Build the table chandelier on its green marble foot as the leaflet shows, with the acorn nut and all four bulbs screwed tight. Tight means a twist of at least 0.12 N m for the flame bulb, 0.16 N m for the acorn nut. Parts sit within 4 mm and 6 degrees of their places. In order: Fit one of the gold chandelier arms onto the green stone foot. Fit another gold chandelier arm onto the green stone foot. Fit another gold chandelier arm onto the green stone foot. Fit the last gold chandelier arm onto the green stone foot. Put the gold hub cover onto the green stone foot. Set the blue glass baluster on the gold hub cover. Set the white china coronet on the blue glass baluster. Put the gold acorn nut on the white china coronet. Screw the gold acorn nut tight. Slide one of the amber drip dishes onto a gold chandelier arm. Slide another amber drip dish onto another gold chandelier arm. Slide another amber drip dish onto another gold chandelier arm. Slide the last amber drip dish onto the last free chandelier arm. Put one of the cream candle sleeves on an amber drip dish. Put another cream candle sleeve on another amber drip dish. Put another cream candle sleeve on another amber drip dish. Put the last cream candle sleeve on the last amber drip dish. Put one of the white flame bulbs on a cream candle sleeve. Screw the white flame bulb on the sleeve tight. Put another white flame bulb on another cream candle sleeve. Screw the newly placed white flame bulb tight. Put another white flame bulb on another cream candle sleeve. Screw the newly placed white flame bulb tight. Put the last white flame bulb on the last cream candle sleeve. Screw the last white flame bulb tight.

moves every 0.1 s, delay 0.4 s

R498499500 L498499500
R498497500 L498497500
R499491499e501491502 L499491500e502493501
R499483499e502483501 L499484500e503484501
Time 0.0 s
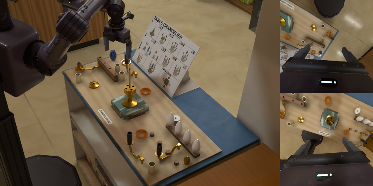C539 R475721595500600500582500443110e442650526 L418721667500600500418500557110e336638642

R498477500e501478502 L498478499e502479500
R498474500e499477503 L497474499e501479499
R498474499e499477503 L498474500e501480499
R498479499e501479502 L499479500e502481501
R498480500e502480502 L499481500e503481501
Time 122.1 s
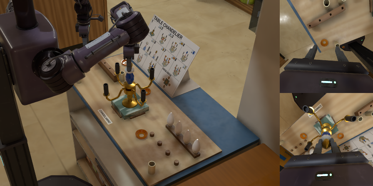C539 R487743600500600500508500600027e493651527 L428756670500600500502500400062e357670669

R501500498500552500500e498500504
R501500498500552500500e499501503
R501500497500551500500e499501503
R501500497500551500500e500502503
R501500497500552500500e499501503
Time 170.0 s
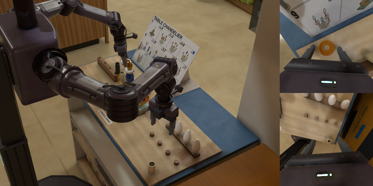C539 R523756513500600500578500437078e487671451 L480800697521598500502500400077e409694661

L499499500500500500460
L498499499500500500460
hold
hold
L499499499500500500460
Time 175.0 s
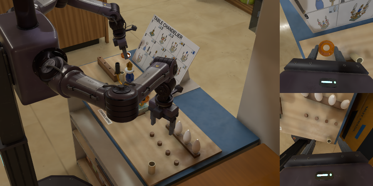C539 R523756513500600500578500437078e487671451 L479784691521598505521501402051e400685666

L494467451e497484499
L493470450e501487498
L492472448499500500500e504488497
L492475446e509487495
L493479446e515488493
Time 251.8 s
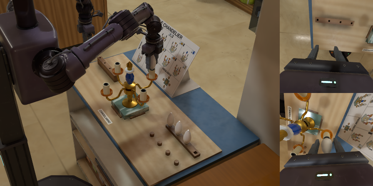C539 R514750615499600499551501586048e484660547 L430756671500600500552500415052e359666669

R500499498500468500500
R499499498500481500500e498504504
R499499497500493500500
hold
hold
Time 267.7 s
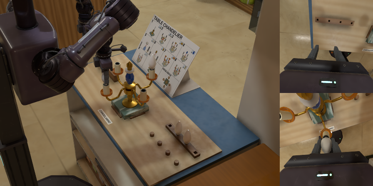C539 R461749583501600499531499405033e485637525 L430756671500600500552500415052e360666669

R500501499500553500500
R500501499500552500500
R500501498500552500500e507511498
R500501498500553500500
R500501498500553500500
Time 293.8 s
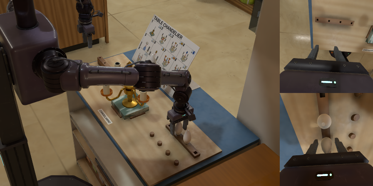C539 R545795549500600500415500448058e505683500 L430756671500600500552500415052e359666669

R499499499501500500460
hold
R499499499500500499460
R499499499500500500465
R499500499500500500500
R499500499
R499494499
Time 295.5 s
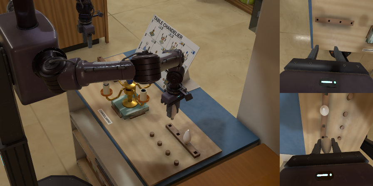C539 R535770554501600501429501429033e504669494 L430756671500600500552500415052e359666669

R462463521500475501500e491475515
R465472520500482501500
R469484517500489500500e492483517
R478498512500493500500e494488516
R488509506500496501500
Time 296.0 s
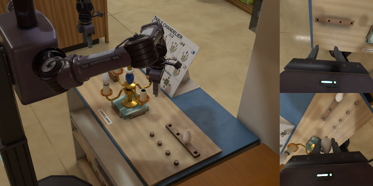C539 R516746565501600500481500402033e500655495 L430756671500600500552500415052e359666669

R495511501500498501500
hold
hold
hold
hold
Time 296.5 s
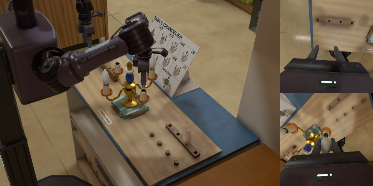C539 R504743573500600499498499400033e497647502 L430756671500600500552500415052e359665669

R499503500
R500506500
R501507499
R500507498
R499508498
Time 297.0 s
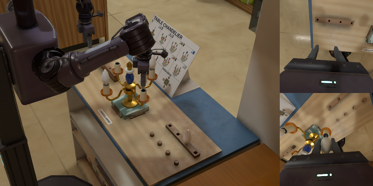C539 R504744573500600500498500400033e497647503 L430756671500600500552500415052e359666669

R499507499
R499504499
R499501499
hold
hold
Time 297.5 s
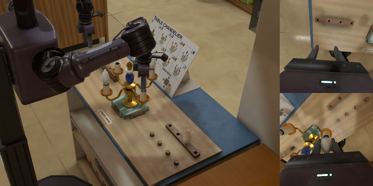C539 R504748573500600500498500400033e498649504 L430756671500600500552500415052e359666669

R499501499500509500500
R499501499500521500500
R499501499500534500500
R499501499500544500500
R499501499500550500500
R499501500500552500500e504510501
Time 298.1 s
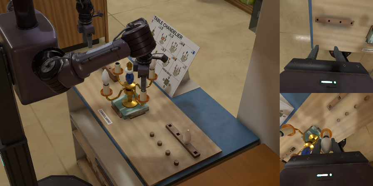C539 R504749573500600500496500400033e498650504 L430756671500600500552500415052e359666669

R499501500500553500500
R499501500500553499500e500501503
R499501500500553499500
R499501500500553500500e501503503
R499501500500553500500e499497504
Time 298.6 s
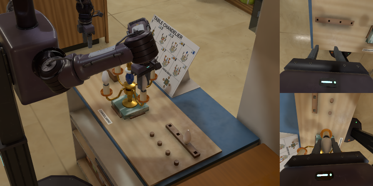C539 R504749573500600500422500438033e500655503 L430756671500600500552500415052e359666669

R499501500500552500500
R499501500500552499500e501502503
R499501500500553500500e500500503
R499501500500553500500
R499501500500553500500e500500503
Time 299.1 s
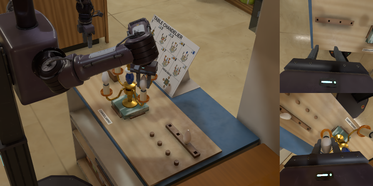C539 R504749573499600500403499524033e501656502 L430756671500600500552500415052e359666669

R500501499500553500500
R499501499500553500500e500501503
R499501499500553500500e499498504
R499501499500553500500
R499501499500553500500e500502504
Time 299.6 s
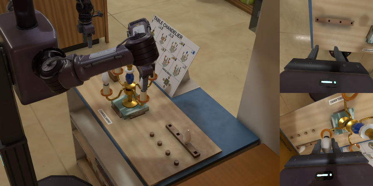C539 R504749573500600500468500595033e501656502 L430756671500600500552500415052e359665669

R500501499500553500500e499498504
R499501499500552500500
R499501499500552500500e500500504
R499501499500553500500
R499501499500553500500e501503503
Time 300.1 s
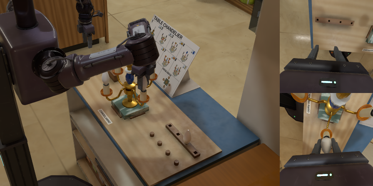C539 R504749573500600501571500570033e501656502 L430756671500600500552500415052e359666669

R499501499500553500500e499498504
R499501499500553500500
R499501499500550500500e502506502
R499501499500546500500
R499501499500536500500
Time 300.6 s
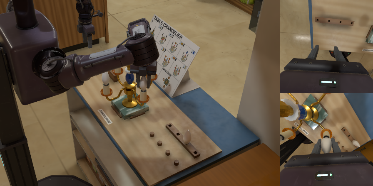C539 R504749573500600500597500477033e501657502 L430756671500600500552500415052e359665669

R499501499500525500500
R499501499500513500500
hold
hold
R499499499
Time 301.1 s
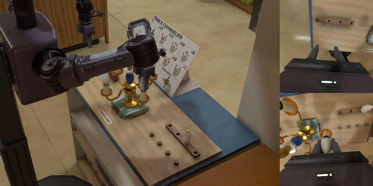C539 R504749573500600500545500410033e502659502 L430756671500600500552500415052e359666669

hold
hold
hold
R499500499500500500515
hold
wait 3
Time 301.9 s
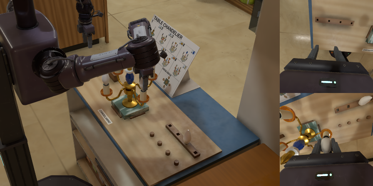C539 R504749573500600500534500406033e502660502 L430756671500600500552500415052e359666669

R500500498500492500500
R500500498500482500500
R499500498501469500500
R499500499501457500500e497492503
R500499498500451500500
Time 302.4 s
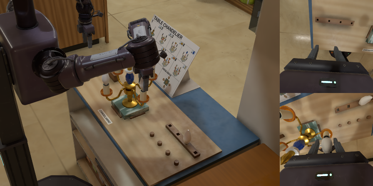C539 R504749573500600500534500406048e502660502 L430756671500600500552500415052e359666669

R500499498500449500500
R499500499500448500500e497491505
R499499499500447499500
R499499499500447500500
R500500498500448500500e495490505
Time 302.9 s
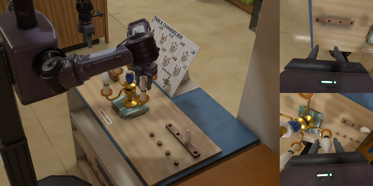C539 R504750573500600500589500455048e501657502 L430756671500600500552500415052e359666669

R500500498500447500500
R499499499500447500500
R500499499501448500500e495490506
R500499498500448500500e498496503
R499499498500447500500
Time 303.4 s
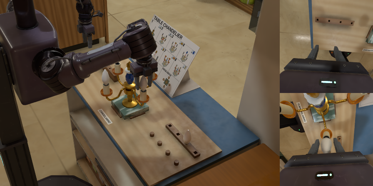C539 R504750573500600500585500552048e499651504 L430756671500600500552500415052e359666669

R499500499500447500500e501502502
R500499499501449500500
R500500498500452500500e501502501
R499499499500462500500
R499500499500474500500
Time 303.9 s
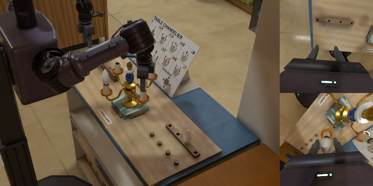C539 R504750573500600500500500600048e497647505 L430756671500600500552500415052e359666669

R500499499501486500500
R499499498501495500500
hold
R500500498
hold
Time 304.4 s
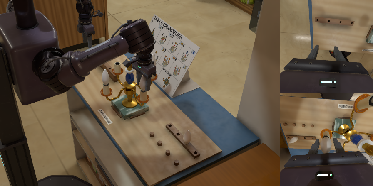C539 R504750573500600500436500577048e497647506 L430756671500600500552500415052e359666669

hold
R499499499500500500460
R499499499500500500460
R500500498500500500460
R500500498
hold
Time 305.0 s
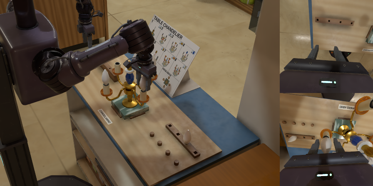C539 R504750573500600500433500574048e497647505 L430756671500600500552500415052e359666669

R499499499500500500464
hold
hold
R499499499500504500500
R499499499500513500500
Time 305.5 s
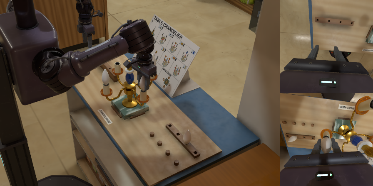C539 R504750573500600500433500574033e497647505 L430756671500600500552500415052e359666669

R499500499500524500500
R499500499500537500500
R499500499500547500500
R499500499500551499500
R499500499500552499500
R499500499500553499500e504509500
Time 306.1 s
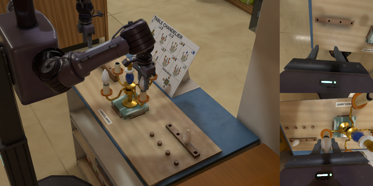C539 R504750573500600500444500583033e497649505 L430756671500600500552500415052e359666669

R499500499500553499500
R499500499500552499500
R500500499500552500500e500501504
R500500499500553500500
R499500499499553499500e499498506
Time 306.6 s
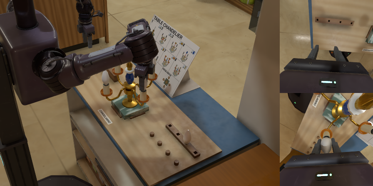C539 R504750573500600500542500591033e500655503 L430756671500600500552500415052e359666669

R499500499499553499500e499497505
R499500499500552499500
R500500499500553500500e500500503
R500500499499552500500e499497505
R499500499499550499500
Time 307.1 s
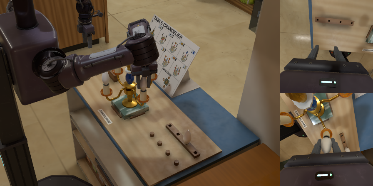C539 R504750573500600500598500522033e501656503 L430756671500600500552500415052e359666669

R499500499499544499500e502506503
R500500499499533500500
R500500499499520500500
R499500498499509500500
hold
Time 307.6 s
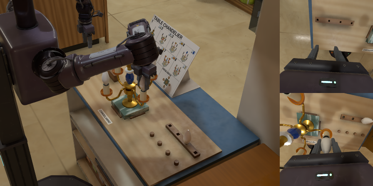C539 R504750573500600500564499423033e501658502 L430756671500600500552500415052e359666669

hold
hold
hold
hold
hold
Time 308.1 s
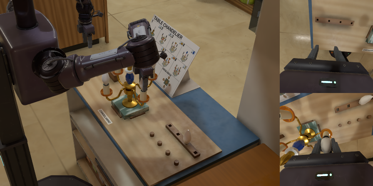C539 R504750573500600500534500406033e502659502 L430756671500600500552500415052e359666669

R499500498499500500515
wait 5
R500500498500496500500
R500500498500487500500
R499499498500475500500
R499499499500462500500e497492504
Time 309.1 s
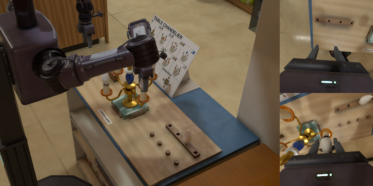C539 R504750573500600499534499406048e502659503 L430756671500600500552500415052e359666669

R500499499500453500500
R500499499500449500500
R500499499500447501500e496489504
R500500498500447501500
R500499498500447500500
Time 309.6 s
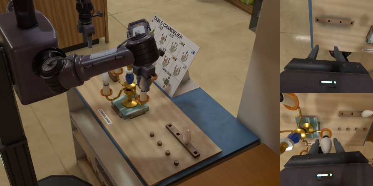C539 R504750573500600499566499425048e501657503 L430756671500600500552500415052e359666669

R499499498500447500500e495489505
R499499499500446500500
R499500499500446500500
R500500499500447501500e499498502
R500499498500447501500
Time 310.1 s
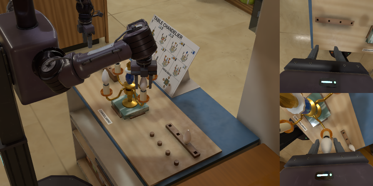C539 R504750573501600499599500516048e499652504 L430756671500600500552500415052e359666669

R500499498500447500500e501502500
R499499499501447500500
R499500499500447501500e501502502
R500499499500446500500
R500500499500447500500e501502502
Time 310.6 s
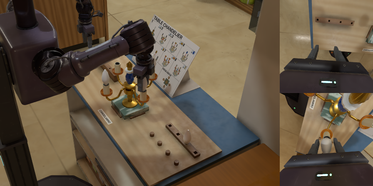C539 R504750573500600499537501593048e497648506 L430756671500600500552500415052e359666669

R499499499500447500500
R499500498500447501500e501503501
R499499498500447501500
R500500498500447500500e500500502
R500499499501449500500e501501502
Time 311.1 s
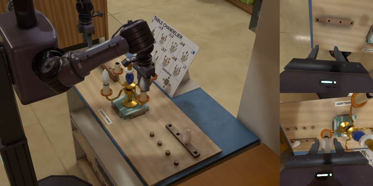C539 R504750573500600500447501585048e497648505 L430756671500600500552500415052e359666669

R499500498500455501500
R499499498500467500500e500501502
R499499499500479500500e503507500
hold
R500500498500498500500
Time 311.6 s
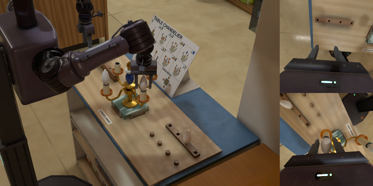C539 R504750573500600500400500490048e497648505 L430756671500600500552500415052e359666669

hold
hold
R499499499500500500494
hold
hold
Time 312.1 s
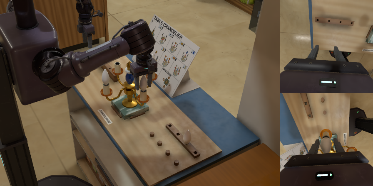C539 R504750573500600499410499456048e497649505 L430756671500600500552500415052e359666669

hold
hold
R500499498501500500494
hold
R499500498500500500494
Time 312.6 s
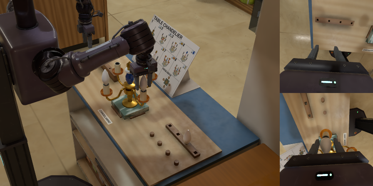C539 R504750573500600499410499456044e497649506 L430756671500600500552500415052e359666669

hold
R499500499500500500494
R499500499500504500500
R499500499500513500494
R499500499500525500500
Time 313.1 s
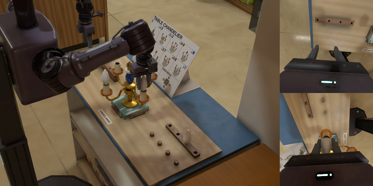C539 R504750573500600499410499456034e497649505 L430756671500600500552500415052e359666669

R499500499500537500500
R500500499500546500500
R500500499500551500500
R500500499500553500500
R500500499500553500500e504509499
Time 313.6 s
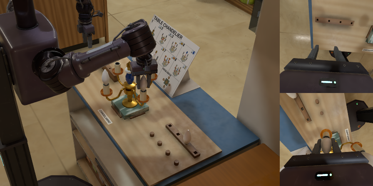C539 R504750573499600499401499483033e498650505 L430756671500600500552500415052e359666669

R500500499500552500500
R500500499500552500500e502506500
R500500499500553500500e500501501
R500500499500553500500
R500500499500553500500e500500502
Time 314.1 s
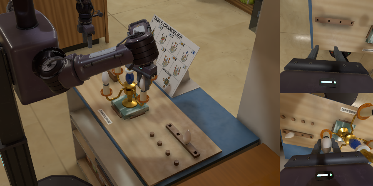C539 R504750573499600500431499573033e501656502 L430756671500600500552500415052e359666669

R500500499500553500500e499497502
R500500500500552500500
R500500500500552500500e501502502
R500500499501552500500e499497502
R500500499501550500500
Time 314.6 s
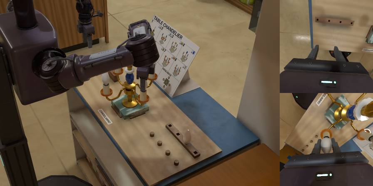C539 R504750573499600501526499597033e501658502 L430756671500600500552500415052e359666669

R500500500500545500500e500501503
R501500500500534500500e499496504
R501500500501523499504
R501500499501512499500
hold
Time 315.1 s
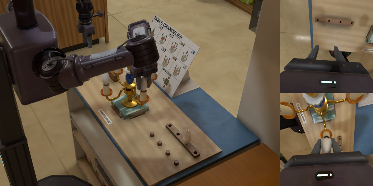C539 R504751573500600501594500534035e502658501 L430756671500600500552500415052e359666669

R502500499500502500504
hold
hold
hold
hold
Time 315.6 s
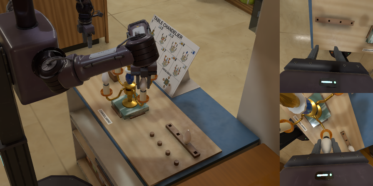C539 R504751573501600501600499508034e501658502 L430756671500600500552500415052e360665669

R500500499500500500500
hold
hold
hold
R500500498500500500524
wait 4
R499499499
hold
hold
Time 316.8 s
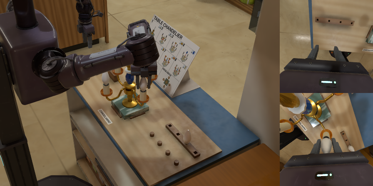C539 R504751573500600501600500508038e501658502 L430756671500600500552500415052e360665669

R499498498
R500488498501501500500
R501476498501502499500e494484498
R500466498e489473500
R499460498500499500500e485468500
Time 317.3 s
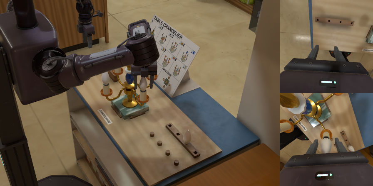C539 R504751573500600500600500508057e501658502 L430756671500600500552500415052e359665669

R502465495500496501500e486474498
R508475491500492500500
R521491481500485500500
R532506472500476500500
R537517469500464500500
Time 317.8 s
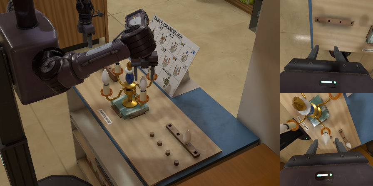C539 R505739573501600501600499506057e497647500 L430756671500600500552500415052e359665669

R535522470500454499500
R530522473499450499500e505511493
R525520477499449499500e507514495
R522520480500449499500e508517495
R522520481500449499500e507517495
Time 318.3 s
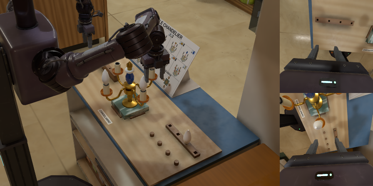C539 R518734563500600502589499545057e495645492 L430756671500600500552500415052e360665669

R522521480500448499500e507519496
R522522480500448499500e507519497
R524526479500450499500e507518500
R526529478500452499500e507519502
R527534477500457499500e508527502
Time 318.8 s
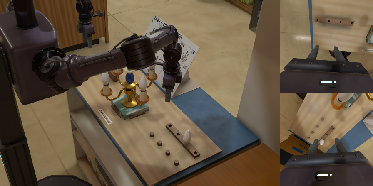C539 R531745552500600501523499597057e498652488 L430756671500600500552500415052e359666669

R526538478500464499500e508533501
R518533482500476499500e507530504
R510524490500486499500e504522503
R503512496
hold
